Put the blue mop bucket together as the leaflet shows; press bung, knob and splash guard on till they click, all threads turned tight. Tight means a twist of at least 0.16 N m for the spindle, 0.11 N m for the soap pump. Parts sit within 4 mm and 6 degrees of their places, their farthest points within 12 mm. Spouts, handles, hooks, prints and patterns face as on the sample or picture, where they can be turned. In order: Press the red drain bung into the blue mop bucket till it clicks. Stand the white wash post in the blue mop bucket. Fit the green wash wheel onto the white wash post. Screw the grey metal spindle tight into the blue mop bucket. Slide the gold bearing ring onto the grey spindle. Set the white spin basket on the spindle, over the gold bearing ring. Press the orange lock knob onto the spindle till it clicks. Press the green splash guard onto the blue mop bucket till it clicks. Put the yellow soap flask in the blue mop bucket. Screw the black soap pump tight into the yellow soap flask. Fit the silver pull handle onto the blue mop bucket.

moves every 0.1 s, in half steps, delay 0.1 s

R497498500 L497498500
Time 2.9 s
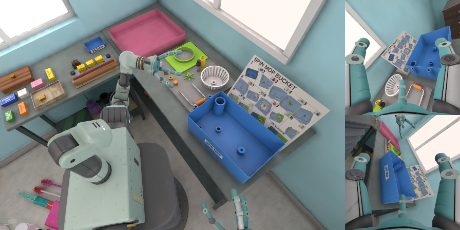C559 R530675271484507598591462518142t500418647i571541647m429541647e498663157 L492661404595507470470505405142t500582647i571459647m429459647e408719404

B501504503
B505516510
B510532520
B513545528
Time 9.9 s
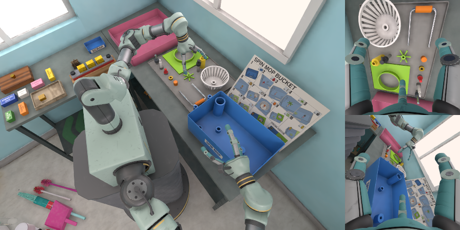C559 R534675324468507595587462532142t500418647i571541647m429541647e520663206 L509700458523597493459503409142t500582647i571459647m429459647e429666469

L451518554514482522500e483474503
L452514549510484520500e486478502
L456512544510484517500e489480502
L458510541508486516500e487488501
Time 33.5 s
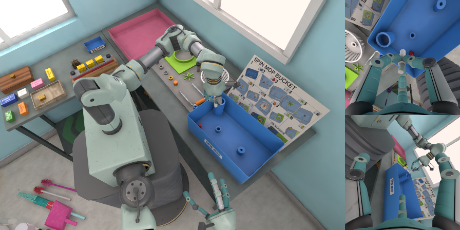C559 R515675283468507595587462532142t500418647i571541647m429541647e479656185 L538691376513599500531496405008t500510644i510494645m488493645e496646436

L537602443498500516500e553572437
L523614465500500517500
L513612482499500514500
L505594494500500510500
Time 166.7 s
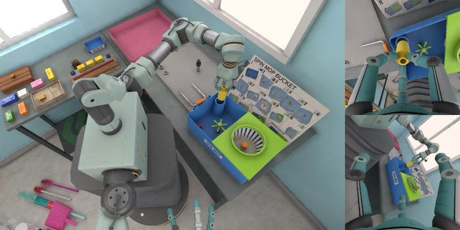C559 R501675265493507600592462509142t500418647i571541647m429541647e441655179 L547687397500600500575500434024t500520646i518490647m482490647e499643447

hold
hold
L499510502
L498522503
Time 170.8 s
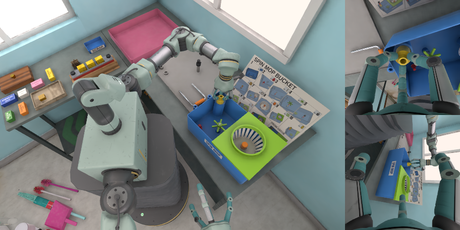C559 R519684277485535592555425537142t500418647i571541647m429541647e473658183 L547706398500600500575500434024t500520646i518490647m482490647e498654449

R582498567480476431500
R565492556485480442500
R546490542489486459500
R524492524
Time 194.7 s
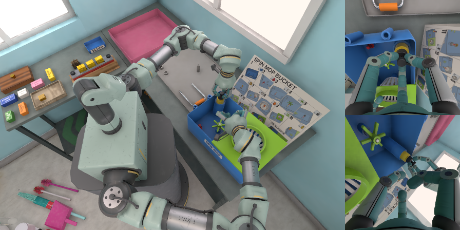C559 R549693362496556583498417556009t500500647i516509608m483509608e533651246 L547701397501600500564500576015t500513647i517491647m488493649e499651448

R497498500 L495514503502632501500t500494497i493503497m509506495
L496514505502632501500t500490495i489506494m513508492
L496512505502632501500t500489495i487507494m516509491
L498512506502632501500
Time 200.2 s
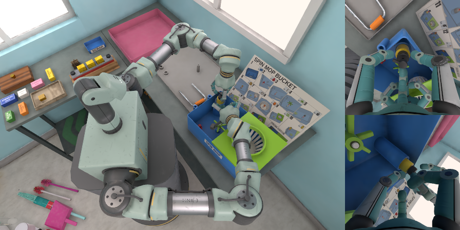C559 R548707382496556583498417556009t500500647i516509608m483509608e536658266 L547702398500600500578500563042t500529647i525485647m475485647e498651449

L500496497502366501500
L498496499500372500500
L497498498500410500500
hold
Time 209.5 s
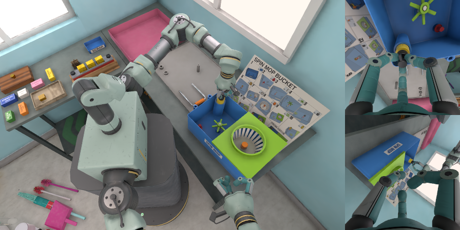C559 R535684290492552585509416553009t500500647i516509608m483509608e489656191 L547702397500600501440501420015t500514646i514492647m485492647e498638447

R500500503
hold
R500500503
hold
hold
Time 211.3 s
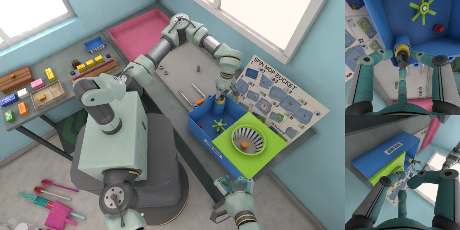C559 R535684290492552585509416553009t500500647i516509608m483509608e490656191 L547702397500600501439501420046t500531647i527484647m473484646e498638447

hold
hold
hold
Lt500496500i497502500m503502500
Lt500495500i496502500m504502500
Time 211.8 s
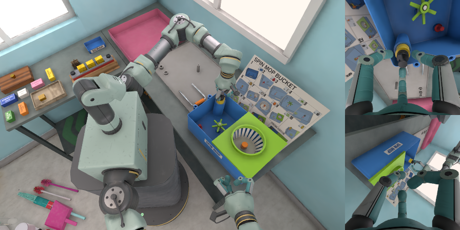C559 R535684290492552585509416553009t500500647i516509608m483509608e490656191 L547702397500600501439501420045t500530647i527485647m474485646e497638447

Lt500495500i496502500m504502500
Lt500495500i496502500m504503500
Lt500495500i496502500m504503500
Lt500495500i496503500m504503500
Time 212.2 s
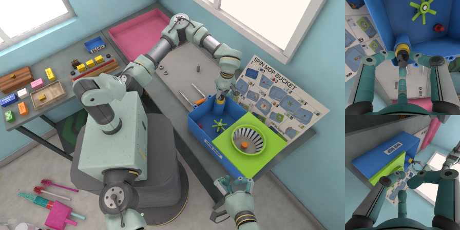C559 R535684290492552585509416553009t500500647i516509608m483509608e490656191 L547702397500600501439501420033t500523647i522487647m479488647e497638447

Lt500495500i496503500m504502500
Lt500495500i496503500m504502500
Lt500495500i496502500m504502500
Lt500495500i496502500m504502500
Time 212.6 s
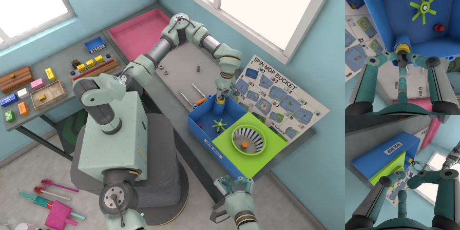C559 R535684290492552585509416553009t500500647i516509608m483509608e490656191 L547702397500600501439501420022t500517647i517490647m483490647e497638447

Lt500501500i495502500m504502500
Lt500501500i498501500m502501500
Lt500496498i496502498m504502498
Lt500492497i493504496m507504496
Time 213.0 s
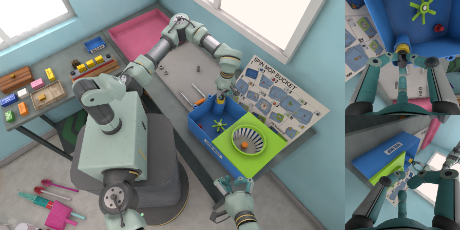C559 R535684290492552585509416553009t500500647i516509608m483509608e490656191 L547702397500600501439501420017t500516647i514492647m486492647e497638447

Lt500492497m507504496
Li492504496m508504496
Lt500493497i491505495m509505495
Lt500492496i490506494m510506494
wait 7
L497502500
L497506500500498500500
L497506500500490500500
L499506502500482500500
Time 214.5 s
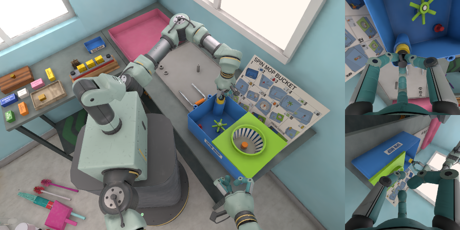C559 R535684290492552585509416553009t500500647i516509608m483509608e490656191 L547702397500600501440501420015t500514646i514492646m486492646e498638447

hold
L499506502500490500500
hold
hold
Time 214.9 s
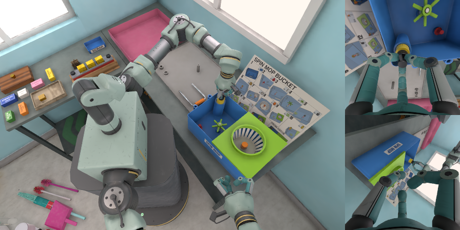C559 R535684290492552585509416553009t500500647i516509608m483509608e490656191 L547702397500600501446501416015t500514646i514492646m486491646e498638447

hold
L498504503t500494498i492505496m508505496
Lt500503499i500500498m500500498
L498502503t500514501i509495500m491495500
L499500502t500517501i512493501m487493501
L497496500t500518503i511493502
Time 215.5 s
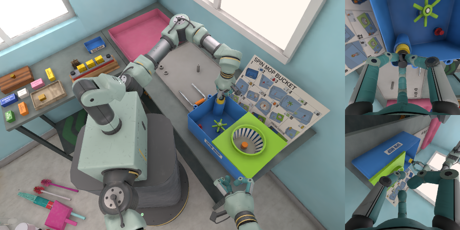C559 R535684290491552585509416553009t500500647i516509608m483509608e490656191 L547702398500600501447501415026t500521645i518490645m482489645e497638447

Lt500508501
Lt500501500
hold
hold
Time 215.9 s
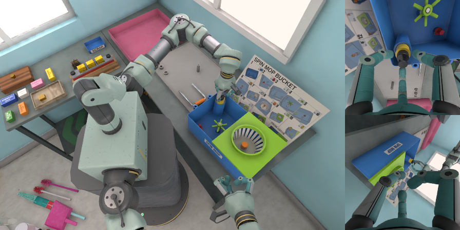C559 R535684290492552585509416553009t500500647i516509608m483509608e490656191 L547702397500600501447501415046t500532647i527485647m473485647e497638447

hold
hold
hold
hold
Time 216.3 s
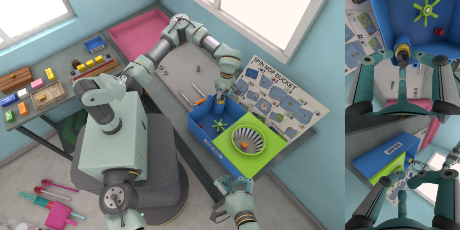C559 R535684290492552585509416553009t500500647i516509608m483509608e490656191 L547702397500600501447501415046t500531647i527484647m473485647e497638447

hold
hold
hold
L497476500
L495456503500498500500
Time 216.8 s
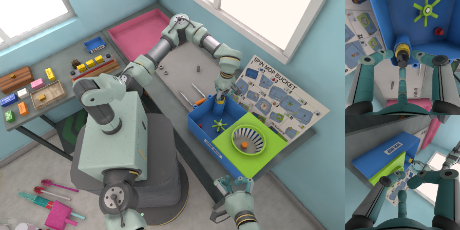C559 R535684290492552585509416553009t500500647i516509608m483509608e490656191 L547701397500600501447501415046t500531647i527484647m473485647e497638447

L484442510498488499500
L471448521497478500500
L454466535496466499500
L444486545496458499500
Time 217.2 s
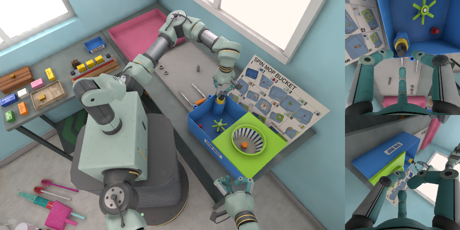C559 R535684290492552585509416553009t500500647i516509608m483509608e490656191 L545694399500600500453500412046t500531647i527484647m473485647e495635449

L438502550496454499500
L436512549496454499500
L437522547496454499500
L440532544496454499500
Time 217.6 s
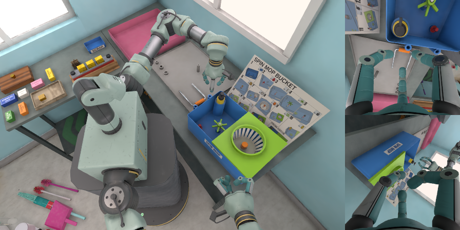C559 R535684290492552585509416553009t500500647i516509608m483509608e490656191 L534694408502600497479498402046t500531647i527484647m473485647e484637457

L446544539496454499500
L456552534496454499500
L463562527494454501500
L471568521494454501500
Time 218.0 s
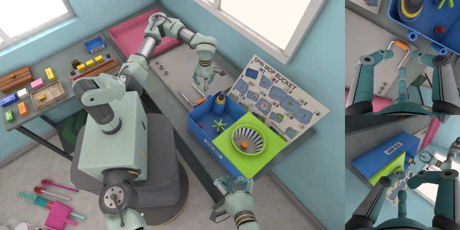C559 R535684290492552585509416553009t500500647i516509608m483509608e490656191 L525703415504600495510494401046t500531647i527484647m473485647e470646465

L478574515494454501500
L484576510494454501500
L487576507494452501500
L490574503494454501500
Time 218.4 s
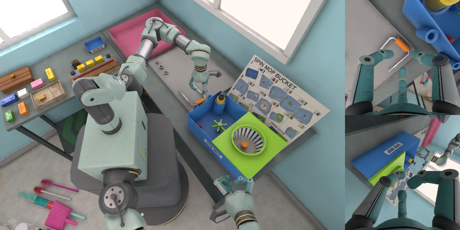C559 R535684290492552585509416553009t500500647i516509608m483509608e490656191 L522715417505600492534491406046t500531647i527484647m473485647e466651466

L493568502496464502500
Re504500501 L497558500496476502500e506514499
L497536500497488500500
L498516499
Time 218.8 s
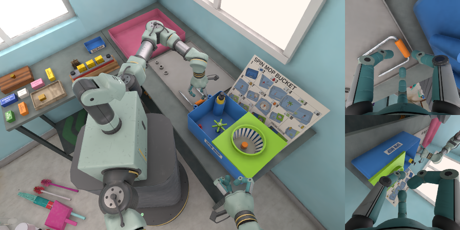C559 R535684290492552585509416553009t500500647i516509608m483509608e490656191 L522728418505599491553489416046t500531647i527484647m473485647e465656467

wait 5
L500496500
hold
hold
hold
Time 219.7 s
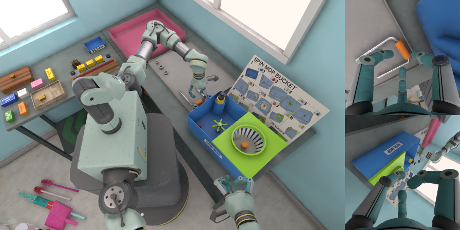C559 R535684290492552585509416553009t500500647i516509608m483509608e490656191 L522728418505599490553489416046t500531647i527484647m473485647e465656467

L497516500
L497534500
L494546501
L496546502
L496542502501500498500
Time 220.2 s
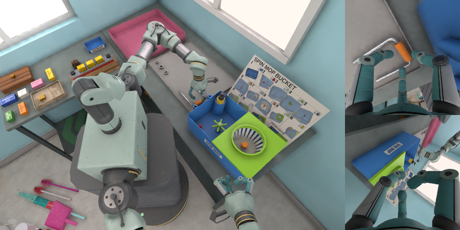C559 R535684290492552585509416553009t500500647i516509608m483509608e490656191 L522734418505599490553489416046t500531647i527484647m473485647e466658467

L495536503
L491524508
L488510516
L485500522
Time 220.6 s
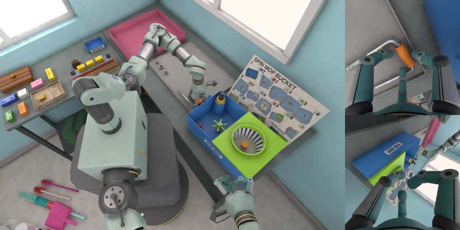C559 R535684290492552585509416553009t500500647i516509608m483509608e490656191 L521740419506599491553489416046t500531647i527484647m473485647e465660467

L485498522502500501500
L490500513505500504500
L496504502509500507500
L502506494514500508500
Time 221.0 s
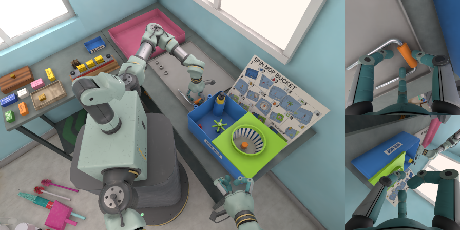C559 R535684290492552585509416553009t500500647i516509608m483509608e490656191 L519740422505600492553491416046t500531647i527484647m473485647e464660467

L503506492514500508500
L502502494511500506500
hold
hold
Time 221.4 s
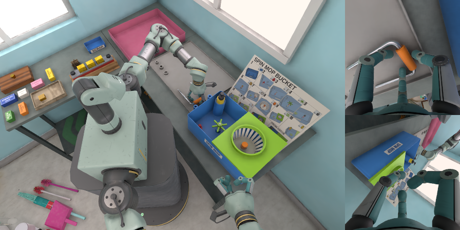C559 R535684290491552585509416553009t500500647i516509608m483509608e490656191 L520742421500600499554500416046t500531647i527484647m473485647e469660465

L497498500
hold
hold
hold
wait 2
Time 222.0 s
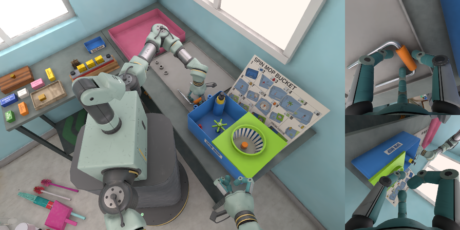C559 R535684290492552585509416553009t500500647i516509608m483509608e490656191 L519742421500600500554500416046t500531647i527484647m473485647e469660465

hold
L498500499t500495500i495503500m504502500
L498502499
Lt500495500i495503500m504503500
Lt500495500i495503500m504503500
Lt500495500i495503500m504503500
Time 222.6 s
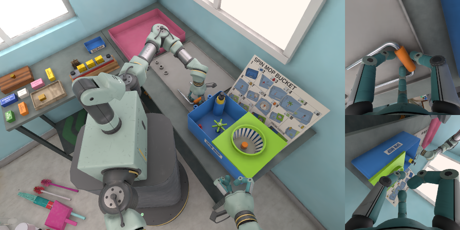C559 R535684290492552585509416553009t500500647i516509608m483509608e490656191 L520742421500600500554500416034t500525647i521488647m478487647e470660465

Lt500495500i495503500m505502500
Lt500500499i495503500m505502500
Lt500501499i494504499m500500499
Li494504499
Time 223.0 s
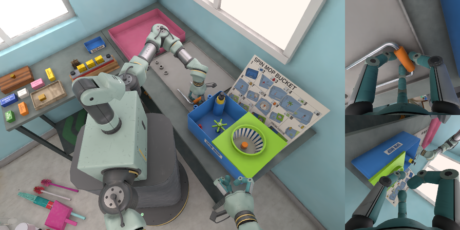C559 R535684290492552585509416553009t500500647i516509608m483509608e490656191 L520742421500600500554500416028t500525647i517490647m482489647e470660465

Li494504499
hold
Lt500491497i490507494m510506496
Lt500482492i481512487m521512489
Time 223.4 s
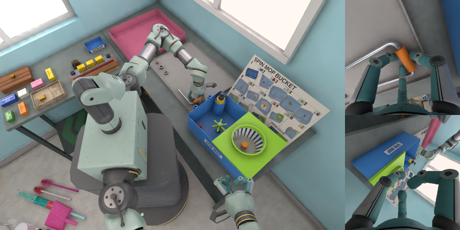C559 R535684290492552585509416553009t500500647i516509608m483509608e490656191 L519742421500600500554500416027t500526647i513491647m480488646e470660465

L497500500t500475488i475516480m526516483
Lt500477489m520513486
L497496500t500476488i484516486m514512490
L498486499
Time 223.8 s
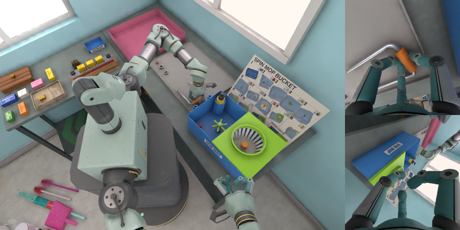C559 R535684290492552585509416553009t500500647i516509608m483509608e490656191 L519743421500600500554500416013t500524646i504492642m493492641e469660465

L498476499
L498468499
L497466500
L497474500
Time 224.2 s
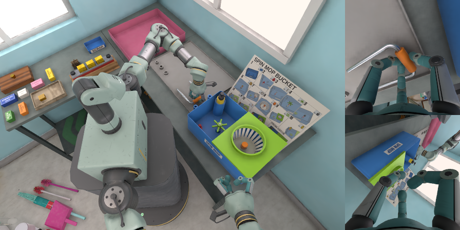C559 R535684290492552585509416553009t500500647i516509608m483509608e490656191 L519739421500600500554500416013t500524646i504492642m493492641e468659466

Li485517486m513513489
hold
hold
L500478500495500496500
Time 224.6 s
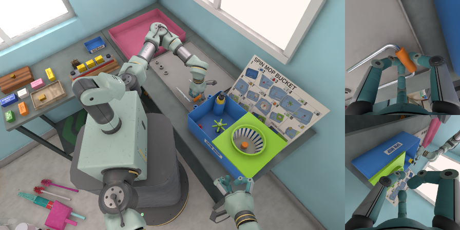C559 R535684290492552585509416553009t500500647i516509608m483509608e490656191 L519737421500600500554500416012t500524646i504492642m493493641e468658466

L499456502487498490500t500475488i486518487m513514490
L496432502476498481500
L495420503470498476500
L495414503465498473500
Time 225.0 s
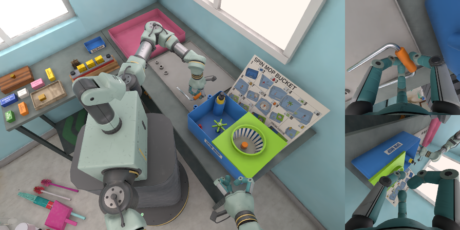C559 R535684290491552585509416553009t500500647i516509608m483509608e490656191 L519730421507599491554489417012t500524646i504492643m493493642e462657468

L495414503463498473500
L495414503461498472500
L496414502461498472500t500475487i487519486m512514489e411508503
Re506494502 L496416502461496472500e417512498
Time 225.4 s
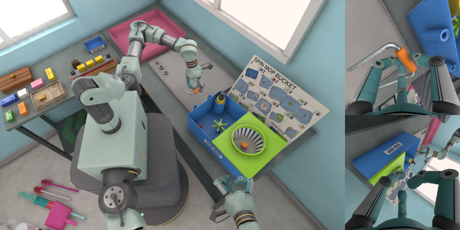C559 R535684290492552585509416553009t500500647i516509608m483509608e490656191 L519715421523593470551462423012t500524646i504493643m493493642e445656470

L497416500461498472500e427516496
L498416496461498472500e438514495
L497416490461498472500e448520492
R498498499 L498418486460498473500e454518494
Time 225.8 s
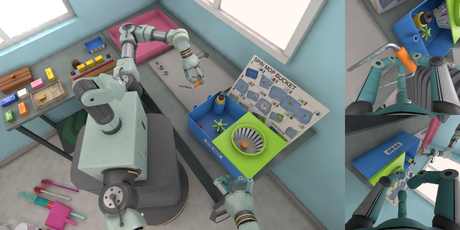C559 R535684290492552585509416553009t500500647i516509608m483509608e490655191 L519699420540576448542435437012t500524646i504493643m493493642e428660470

L500420480460498473500i488519487m511514490e459520493
L501424473460498473500
L501426463461498472500
L502432456461498472500
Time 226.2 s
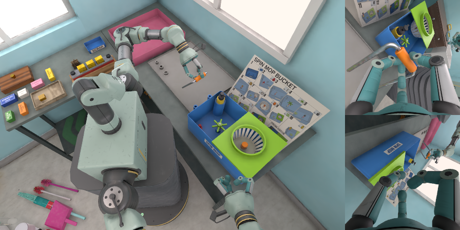C559 R535684290492552585509416553009t500500647i516509608m483509608e490655191 L520685415551554433531416455012t500524646i504493643m493493642e422663469

L502436448461500472500
L505442442461500475500
L505446438461500475500
L506450434460500473500i489520487m510514491
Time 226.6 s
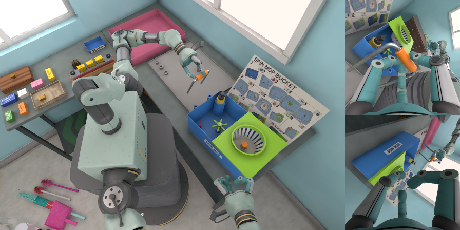C559 R535684290492552585509416553009t500500647i516509608m483509608e490655191 L521675407557532425518405473012t500524646i504493643m493493642e420665468

L505458435463500473500
L504486450470498479500
L502512468480498487500
L500522484
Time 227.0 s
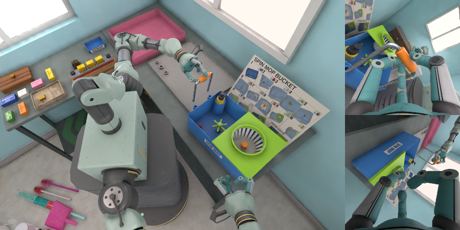C559 R535684290492552585509416553009t500500647i516509608m483509608e490655191 L523669397560508421504400494012t500524646i504493643m493493642e421669468

hold
Lt500474486i490520488m509514492
hold
hold
hold
